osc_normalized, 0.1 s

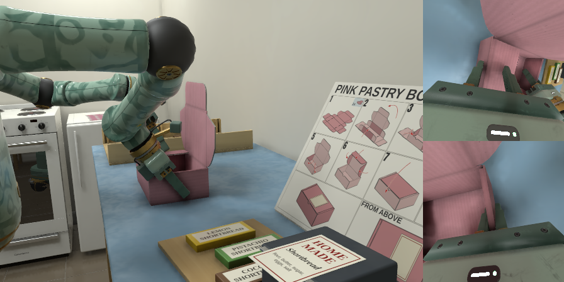R 488 -81 25, 57 -13 -81, -20 -98 1, 9. L 527 119 82, 33 -47 -82, -19 -88 43, 43. Base. Camera 122 -868 317, 49 85 -20, 86 -50 -4

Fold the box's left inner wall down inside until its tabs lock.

[0.000, 0.000, 0.000, 0.000, 0.000, 0.000, 0.92, -0.004, -0.006, -0.024, 0.091, -0.037, 0.006, 0.22, 0.000, 0.000, 0.000]
